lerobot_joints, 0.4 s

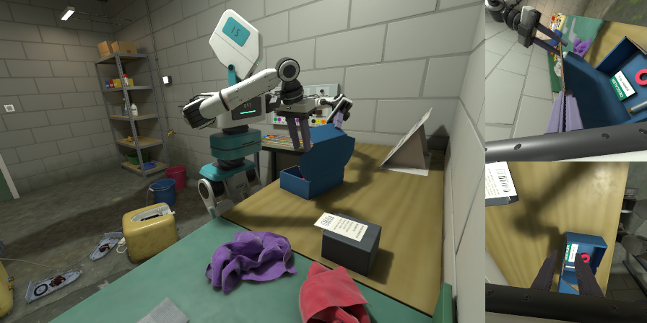R joints 95 30 -70 74 -80 99 -36, 542 -119 232, 1 31 -95, -99 11 2, 36. L joints 79 66 -76 103 136 -39 -113, 540 133 253, 37 -87 -33, -58 6 -81, 2. Torso joints 332. Base. Camera 959 -747 437, -72 61 -32, 66 75 -6
{"right_j1.pos": 94.6, "right_j2.pos": 29.8, "right_j3.pos": -70.4, "right_j4.pos": 73.7, "right_j5.pos": -79.7, "right_j6.pos": 98.7, "right_j7.pos": -35.9, "right_grip.pos": 28, "left_j1.pos": 78.9, "left_j2.pos": 66.0, "left_j3.pos": -75.6, "left_j4.pos": 102.9, "left_j5.pos": 136.3, "left_j6.pos": -38.8, "left_j7.pos": -113.0, "left_grip.pos": 2, "t1.pos": 332.3, "forward.pos": 0.0, "left.pos": 0.0, "turn_left.pos": 0.0}

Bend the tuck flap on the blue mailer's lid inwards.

{"right_j1.pos": 94.7, "right_j2.pos": 29.7, "right_j3.pos": -70.4, "right_j4.pos": 73.6, "right_j5.pos": -79.8, "right_j6.pos": 98.6, "right_j7.pos": -35.4, "right_grip.pos": 28, "left_j1.pos": 63.7, "left_j2.pos": 68.7, "left_j3.pos": -67.1, "left_j4.pos": 107.7, "left_j5.pos": 144.3, "left_j6.pos": -28.7, "left_j7.pos": -139.6, "left_grip.pos": 0, "t1.pos": 332.8, "forward.pos": 0.2, "left.pos": 0.0, "turn_left.pos": 0.0}
